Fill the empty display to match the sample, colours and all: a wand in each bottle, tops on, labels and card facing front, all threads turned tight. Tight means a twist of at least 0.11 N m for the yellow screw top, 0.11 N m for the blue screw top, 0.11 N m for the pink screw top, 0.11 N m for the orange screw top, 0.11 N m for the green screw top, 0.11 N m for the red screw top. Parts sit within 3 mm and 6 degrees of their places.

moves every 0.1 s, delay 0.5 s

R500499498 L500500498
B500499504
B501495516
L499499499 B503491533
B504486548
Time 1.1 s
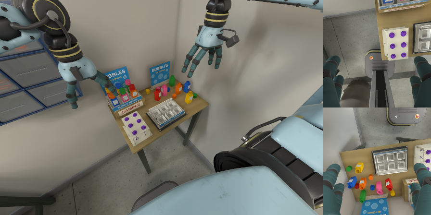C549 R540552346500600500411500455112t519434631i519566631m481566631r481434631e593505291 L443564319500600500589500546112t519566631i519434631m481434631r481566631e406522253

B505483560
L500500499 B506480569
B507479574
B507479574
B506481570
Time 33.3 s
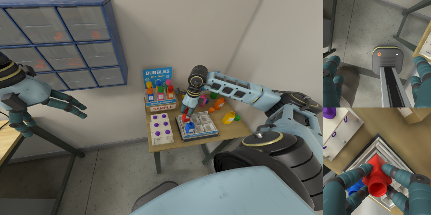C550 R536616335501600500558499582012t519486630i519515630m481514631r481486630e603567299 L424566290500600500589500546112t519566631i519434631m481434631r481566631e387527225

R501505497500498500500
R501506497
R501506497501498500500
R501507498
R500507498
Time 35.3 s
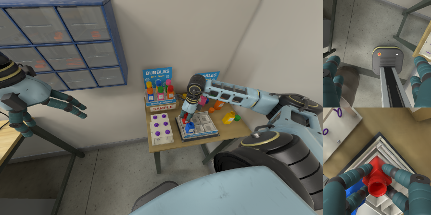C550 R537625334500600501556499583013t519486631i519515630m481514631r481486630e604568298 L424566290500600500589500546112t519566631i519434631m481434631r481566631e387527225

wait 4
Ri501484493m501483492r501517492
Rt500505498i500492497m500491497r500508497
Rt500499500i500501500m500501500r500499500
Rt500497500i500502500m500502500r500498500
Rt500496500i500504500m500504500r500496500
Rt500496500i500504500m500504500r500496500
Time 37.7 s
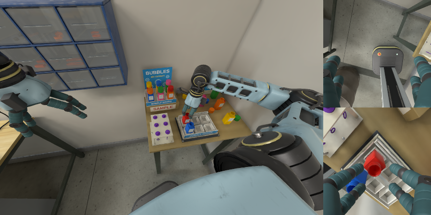C550 R542612335500600501557499582040t519471631i519528630m481528631r481472631e608557295 L424566290500600500589500546112t519566631i519434631m481434631r481566631e387527225

R577502502500506500500
R575503502500506499500
R571502501499505499500
R560502501499504499500
R545501500500503499500
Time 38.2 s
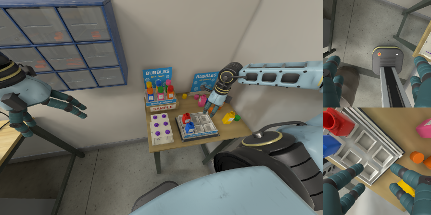C550 R572612336500600500564500577041t519471631i519528630m481529631r481472631e611527277 L424566290500600500589500546112t519566631i519434631m481434631r481566631e387527225

R528501500500502499500
hold
R505500499
hold
hold
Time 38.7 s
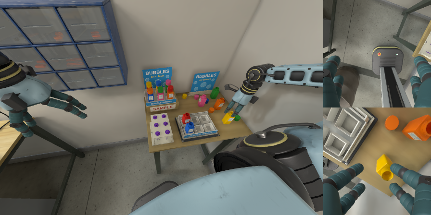C550 R600613337499600500569501573041t519471631i519528630m481529631r481472631e612523270 L424566290500600500589500546112t519566631i519434631m481434631r481566631e387527225

hold
hold
hold
R498499499
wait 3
R499500499t500501500m500499500
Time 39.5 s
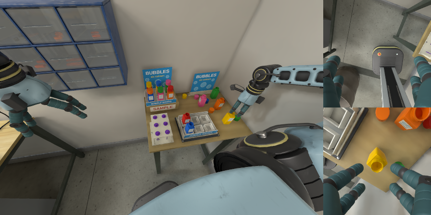C550 R603614337500600500569500572041t519471631i519528630m481529631r481472631e612524270 L424566290500600500589500546112t519566631i519434631m481434631r481566631e387527225

R498508501t500504500i500496500m500495500r500504500
R496517503501499500500
R496524503t500504500m500496500r500504500
R496527503i500497500m500497500r500503500
R498526501t500506499i500491498m500490498r500509498
R499523499t500502500i500498500m500497500r500503500
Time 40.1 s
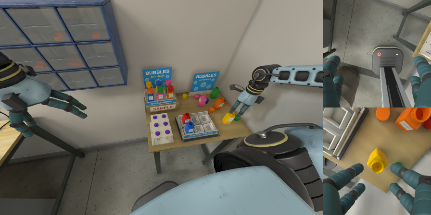C550 R603614338500600500569500572039t519473631i519528630m481528631r481472631e612524270 L424566290500600500589500546112t519566631i519434631m481434631r481566631e387527225

R500514499t500499501i500501501m500502501r500499501
R499507498
hold
R499500499500499500500t500506500i500496500m500495500r500505500
R500499499
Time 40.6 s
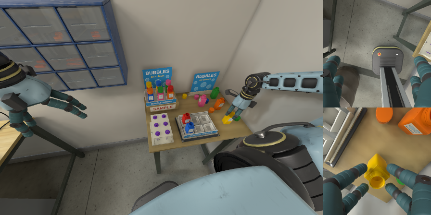C550 R602625339500600500569500573025t519479630i519520630m481519630r481480630e612528275 L424566290500600500589500546112t519566631i519434631m481434631r481566631e387527225

Rt500506500i500495500m500494500
Rt500506500i500496500m500494500r500505500
Rt500506500i500496500m500494500r500505500
Rt500501499i500496500m500499499r500505500
Rt500504498i500496498m500494497r500504498
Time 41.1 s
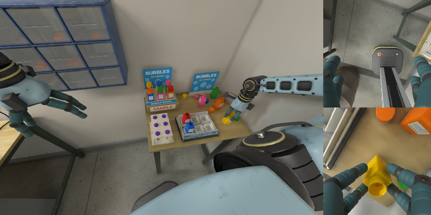C550 R602627339500600500568500573021t519482631i519520631m481519631r481481631e612529276 L424566290500600500589500546112t519566631i519434631m481434631r481566631e387527225

Rt499509496i500488495m500486494r500511495
Rt499513495i500482492m500479491r500518492
Rt500513495i500482492m500479491r500518492
R499498499
R499491499i500483493
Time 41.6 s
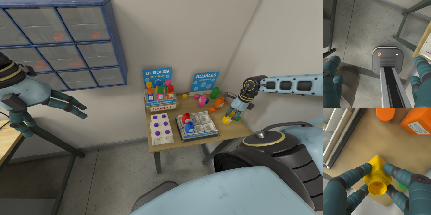C550 R602627339500600500568500573016t519485631i519517631m481517631r481484631e612529276 L424566290500600500589500546112t519566631i519434631m481434631r481566631e387527225

R498482499t499512495
R490471498
R479464498500499500500
R461467497500497500500
R445476497500496500500
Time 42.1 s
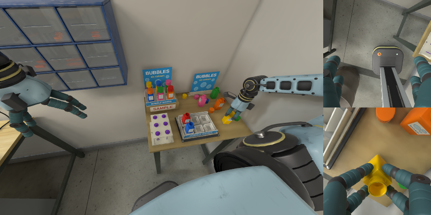C550 R602626339500600500568500573012t519487631i519515630m481515631r481486630e612529276 L424566290500600500589500546112t519566631i519434631m481434631r481566631e387527225

R434486497500495500500
R430491497500495500500
R429493497500494501500
R430494496500494501500e500532530
R434496496500495501500
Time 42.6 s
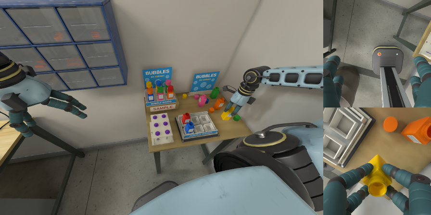C550 R591615339501600500566499575012t519487631i519515630m481515631r481486630e611525273 L424566290500600500589500546112t519566631i519434631m481434631r481566631e387527225

R441500497500496501500
R458508498500497501500
R474513499
R489512499
hold
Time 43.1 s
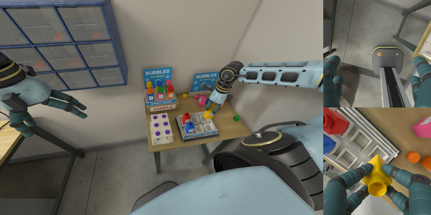C550 R563612338501600500560499580012t519487631i519515630m481515631r481486630e611533283 L424566290500600500589500546112t519566631i519434631m481434631r481566631e387527225

hold
hold
hold
hold
R500501499500497500500
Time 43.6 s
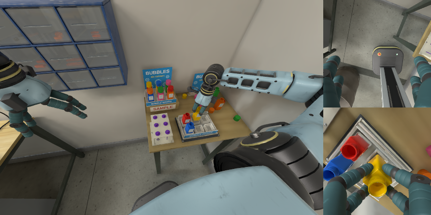C550 R552616337500600500558500581012t519487631i519515630m481515631r481486630e610546290 L425566290500600500589500546112t519566631i519434631m481434631r481566631e387527225

R501503498500495500500
R501506498500494501500
R501506498500495501500
R501507499
R501507499
R500507499
R500506498
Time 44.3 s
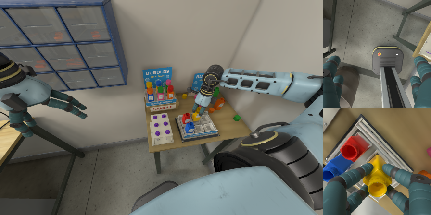C550 R552616337500600500555500583012t519487631i519515630m481515631r481486630e610546291 L424566290500600500589500546112t519566631i519434631m481434631r481566631e387527225

R499506498
R500507498
R500507499
R500507499
R500506499
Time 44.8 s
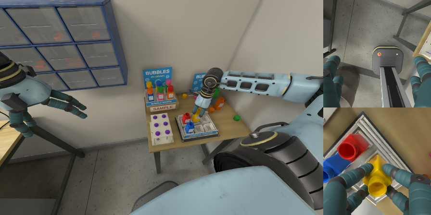C550 R552620337499600500553501585012t519487631i519515630m481515631r481486630e610546291 L424566290500600500589500546112t519566631i519434631m481434631r481566631e387527225

R500506499
R500506499m500481492r500518492
R500506499
hold
R500502499
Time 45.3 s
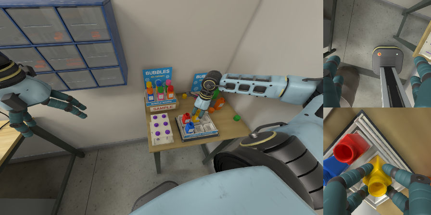C550 R552623337499600500552501585012t519487631i519515630m481515631r481486630e610548291 L424566290500600500589500546112t519566631i519434631m481434631r481566631e387527225

hold
hold
R500499499
hold
hold
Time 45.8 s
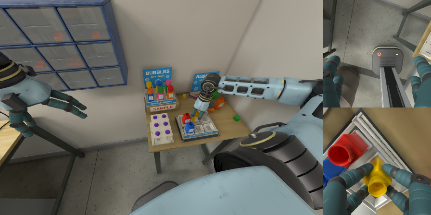C550 R552625337499600500553501585012t519487631i519515630m481515631r481486630e610549292 L424566290500600500589500546112t519566631i519434631m481434631r481566631e387527225

hold
R500500499t499507497i500489496m500488495r500511495
Rt500501499i500498499m500498499r500502499
Rt500498500i500502500m500502500r500498500
Rt500497500i500504500m500504500r500497500
Rt500494500i500506500m500505500r500495500
Rt499493500i500507500m500506500r500494500
Ri500503500m500504500
Rt500498500i500500501m500501500r500498500
R500496499
R500489498
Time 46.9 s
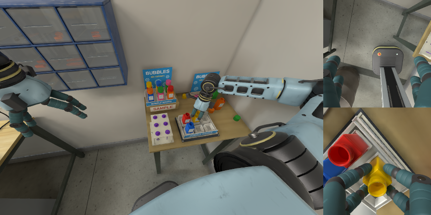C550 R552625338499600500553501585018t519484631i519518630m481518631r481483631e610549292 L424566290500600500589500546112t519566631i519434631m481434631r481566631e387527225

R500479499501501500500
R502467500501503500500
R506463505501511500500t500493500i500507500m500508500r500493500
R514469515501527500500
R522480525501543500500
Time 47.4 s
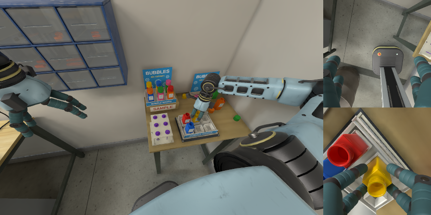C550 R552624338499600500553501585028t519478631i519522631m481522631r481478631e610548291 L424566290500600500589500546112t519566631i519434631m481434631r481566631e387527225

R529491532501554501500
R532497535502559501500m500501500
R533500535502561502500i500501500
R532501535502562502500
R532502535502562502500
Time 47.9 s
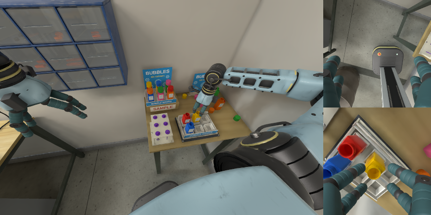C550 R554613340499600501566500575039t519472631i519527631m481528631r481473631e611542289 L424566290500600500589500546112t519566631i519434631m481434631r481566631e387527225

R532502535502562502500
R533502536502562503500
R533502536503562503500
R533502536503562504500
R532502535502562504500
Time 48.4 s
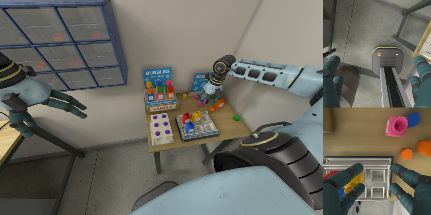C550 R567611355498600503600502500042t519471631i519529631m481529631r481471631e610545290 L424566290500600500589500546112t519566631i519434631m481434631r481566631e387527225

R532503535502562504500
R532503535502562505500
R532503536502562505500
R531502535502560505500
R528502532502556505500
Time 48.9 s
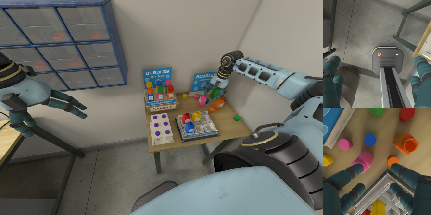C550 R581612371497600507564507423042t519471631i519529631m481529631r481471631e608557295 L424566290500600500589500546112t519566631i519434631m481434631r481566631e387527225

R523501527501548504500
R517501520501536503500
R511500513501524502500
R506500507501513500500
hold
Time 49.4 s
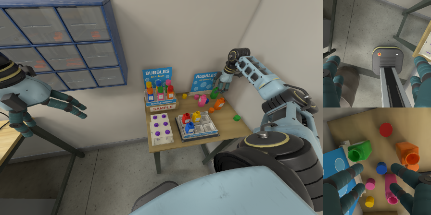C550 R594614385496599511481510402042t519471631i519529631m481529631r481471631e598568304 L424566290500600500589500546112t519566631i519434631m481434631r481566631e387527225

R501499500501502499500
hold
hold
R498498495500492498500
R496498491500483496500
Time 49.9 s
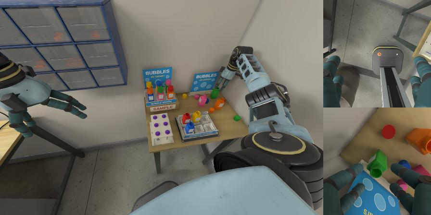C550 R600614393497599513442508419042t519471631i519529631m481529631r481471631e591567310 L424566289500600500589500546112t519566631i519434631m481434631r481566631e387527225

R494498486500469493500
R492498484499457491500
R492498485498448490500
R493498489496442489500
R495498496495440489500
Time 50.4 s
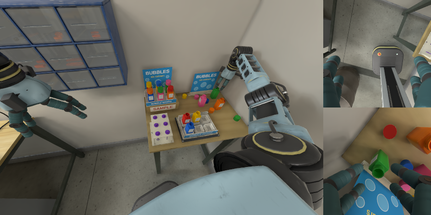C550 R600614393498599513444510418042t519471631i519529631m481529631r481471631e592568309 L424566290500600500589500546112t519566631i519434631m481434631r481566631e387527225

R498498502494439489500
R500498511494440489500
R503500516494443490500t500504500i500495500m500495500r500504500
R503509516495455492500
R502519512496469494500t500504500i500495500m500495500r500504500
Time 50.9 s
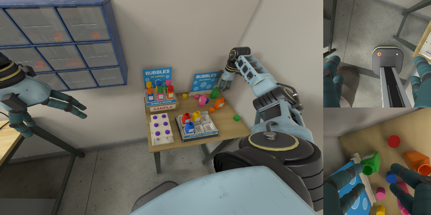C550 R598614388504599511516510402042t519471631i519529631m481529631r481471631e596567306 L424566290500600500589500546112t519566631i519434631m481434631r481566631e387527225

R501525506498483496500i500496499r500503500
R501526502t500506499i500490497m500491498r500510498
R500524499t500502500i500495499m500496499r500503500
R500521498t500506499i500491498m500491498r500508498
R500514498t500503501i500499502m500497501r500502501
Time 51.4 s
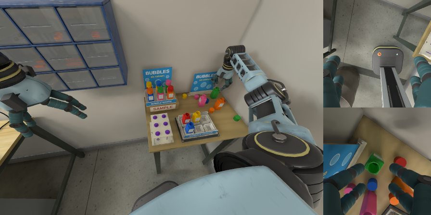C550 R599616393510599507578497437034t519475631i519525631m481525631r481474631e587566313 L424566290500600500589500546112t519566631i519434631m481434631r481566631e387527225

Rt500503500i500499501r500503501
Rt500503501i500504502m500498502r500497502
Rt499504501m500497501r500497501
Rt499499500i500502500m500495500
Rt500502499i500494498m500495498r500507498
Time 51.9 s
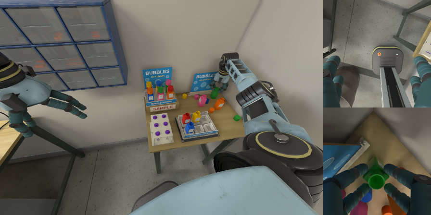C550 R599626394511599507582495443020t519480630i519516629m481517630r481482630e585569313 L424566290500600500589500546112t519566631i519434631m481434631r481566631e387527225

Rt500508496i500486495m500488494r500515495
Rt500513495i500480492m500483492r500521492
Rt500512495m500482492r500518493
R499497498m500483492
R499490498r500516493
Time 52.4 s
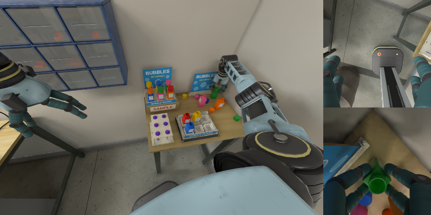C550 R599627394511599507582495443021t518482631i519519631m481515632r481480631e585569314 L424566290500600500589500546112t519566631i519434631m481434631r481566631e387527225

R498481497
R495467490500501500500
R491457480500502500500
R484456464501505501500
R477460450500506501500
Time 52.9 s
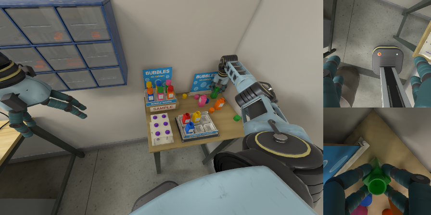C550 R599627394511599507582495443013t519485630i519514630m481513630r481484630e585569313 L424566290500600500589500546112t519566631i519434631m481434631r481566631e387527225

R471465440499509501500
R468468436499511502500
R466469436498517503500
R466469437498523503500
R467468441497532504500
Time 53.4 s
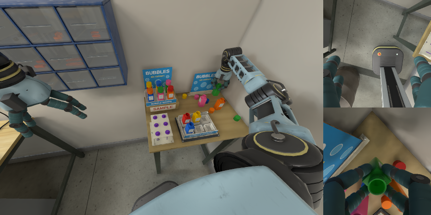C550 R595611385512599509579496439013t519485630i519514630m481513630r481484630e598565305 L425566289500600500589500546112t519566631i519434631m481434631r481566631e387527225

R470469447497539504500
R475471457498544504500
R479475466498546503500
R482480475498546501500
R484485479497546501500
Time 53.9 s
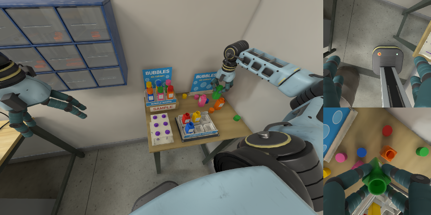C550 R583600363512599507565497424013t519485630i519514630m481513630r481484630e611547290 L424566290500600500589500546112t519566631i519434631m481434631r481566631e387527225

R485495482497547500500
R486507482497546499500
R487527484498542498500
R488545485498536498500
R491557489499527499500
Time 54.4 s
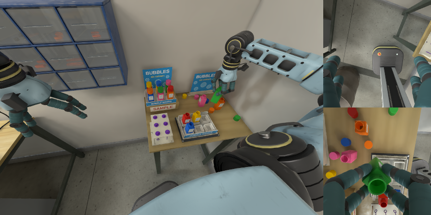C550 R573589348510599499510498401013t519485630i519514630m481513630r481484630e612543287 L424566290500600500589500546112t519566631i519434631m481434631r481566631e387527225

R495559492499517499500
R498550496500509500500
R499537497
R499521498
hold
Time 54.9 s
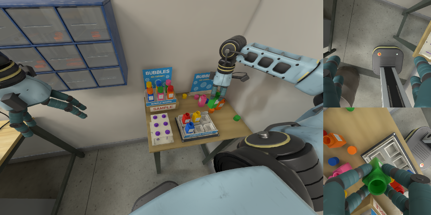C550 R568598342509599490452495412013t519485630i519514630m481513630r481484630e611543288 L424566290500600500589500546112t519566631i519434631m481434631r481566631e387527225

hold
hold
hold
R500500499
R500502499500498500500
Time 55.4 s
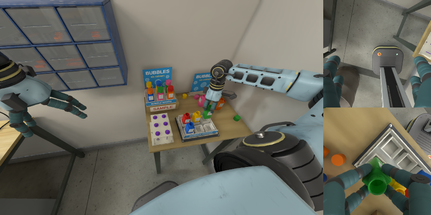C550 R567615340507599488442495418013t519485630i519514630m481513630r481485630e611546289 L424566290500600500589500546112t519566631i519434631m481434631r481566631e387527225

R499505498501497500500
R499506498501497500500
R499507498
R500506498500498500500
R500507499500499500500
R500506499
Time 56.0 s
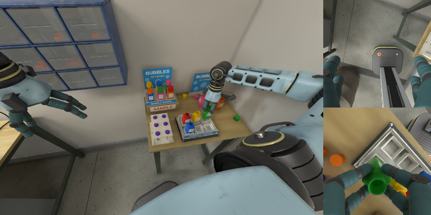C550 R567616340508599489444495418013t519485630i519514630m481513630r481485630e611546289 L424566290500600500589500546112t519566631i519434631m481434631r481566631e387527225

R500507499
R500506499
R499506499
R499506498
R499507498
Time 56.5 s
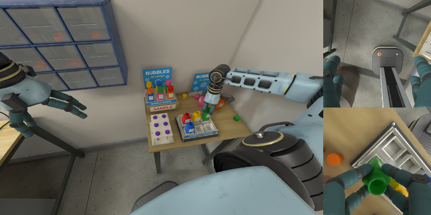C550 R567620340508599489446495416013t519485630i519514630m481513630r481485630e611547290 L424566290500600500589500546112t519566631i519434631m481434631r481566631e387527225

R500507498
R500507499
R500506499
R500505499
hold
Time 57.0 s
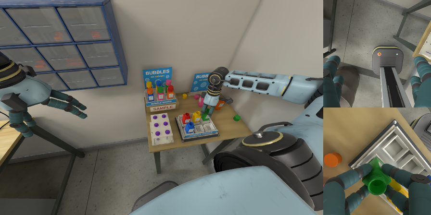C550 R566622340508599489446495416013t519485630i519514630m481513630r481484630e611548290 L424566290500600500589500546112t519566631i519434631m481434631r481566631e387527225

hold
R500500499
hold
hold
R500500499
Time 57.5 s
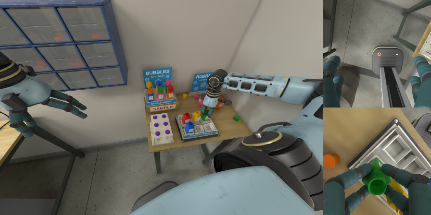C550 R567625340508599490446496416013t519485630i519514630m481513630r481485630e611548291 L424566290500600500589500546112t519566631i519434631m481434631r481566631e387527225

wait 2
Rt499507498i500487495m500487495r500512496
Rt500502500i500496499m500496499r500504499
Rt500499500i500501500m500501500r500499500
R500500499t500497500i500503500m500503500r500497500
Ri500503500m500503500
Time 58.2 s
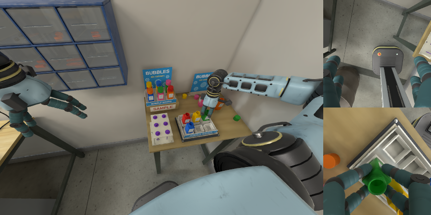C550 R567624340508599490446496416014t519484630i519515630m481513630r481484630e611548291 L424566290500600500589500546112t519566631i519434631m481434631r481566631e387527225

hold
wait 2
R500498499
R500490499
R500481499t500495500i500505500m500507500r500495500
R500469501500496501500t500491500i500509500m500511500r500491500
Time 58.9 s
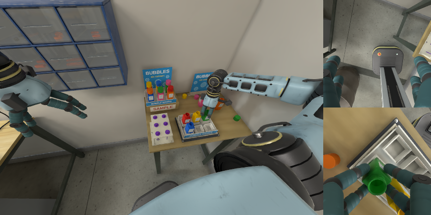C550 R567625340508599490446495416021t519481630i519518630m481517631r481481630e610548290 L424566290500600500589500546112t519566631i519434631m481434631r481566631e387527225

R500463503500490501500i500509500
R501467512499475503500t499495501i500506501r500494501
R503477521499459505500i500504501m500503501
R504490528499446507500m500502500r500498500
R505498531500440507500t500499500r500499500
R505502532501438507500m500501500
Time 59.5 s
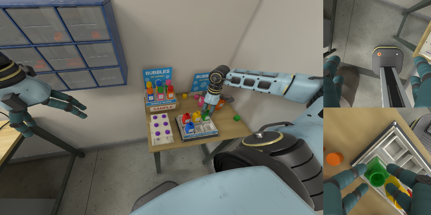C550 R567617341508599490449495414035t519474630i519525630m481526631r481474631e611546289 L424566290500600500589500546112t519566631i519434631m481434631r481566631e387527225

R505503532501437506500
R504503532502437506500
R504504532502438505500
R504504531503441504500
R504504528504445503500
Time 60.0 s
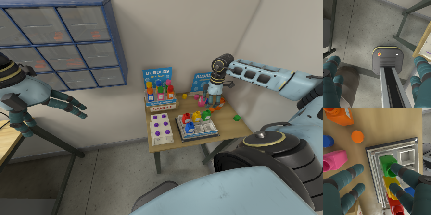C550 R568611352505600493517492402042t518471631i519529631m481529631r481471631e609552293 L424566290500600500589500546112t519566631i519434631m481434631r481566631e387527225

R503503522504456502500
R502502515503467501500
R501500508502481500500
R500500503501491500500
hold
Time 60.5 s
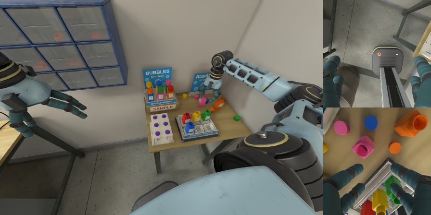C550 R570613365501600497586498449042t519471631i519529631m481529631r481471631e604562298 L424566290500600500589500546112t519566631i519434631m481434631r481566631e387527225

hold
hold
R500499499500509500500
R500498500500519500500
R500498502500535500500
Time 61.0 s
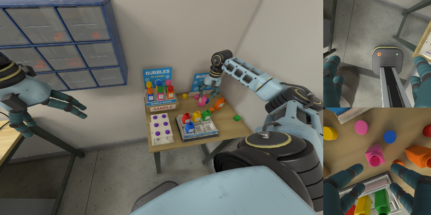C550 R571614370500600500597500476042t519471631i519529631m481529631r481471631e603564300 L424566290500600500589500546112t519566631i519434631m481434631r481566631e387527225

R500499503501547500500
R500499504501556499500
R500499504501561499500
R500499504500563499500
R500499504500564500500
R500499504500564500500
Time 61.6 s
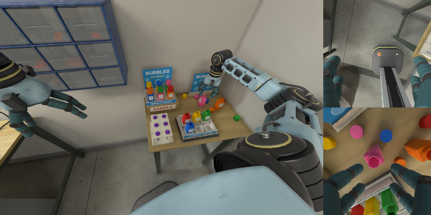C550 R571614371500600500580500441042t519471631i519529631m481529631r481471631e602565301 L424566290500600500589500546112t519566631i519434631m481434631r481566631e387527225

R500498504500563500500
R500498504500562500500
R500498504500558499500
R500499503500548499500
R499500502500536499500
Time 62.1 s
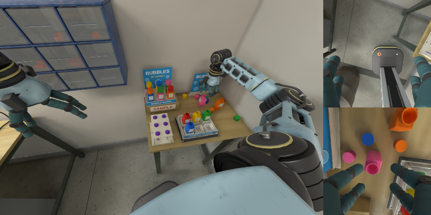C550 R571614373500600500513500401042t519471631i519529631m481529631r481471631e600567302 L424566290500600500589500546112t519566631i519434631m481434631r481566631e387527225

R500499500501521500500
R500499499501510500500
hold
hold
hold
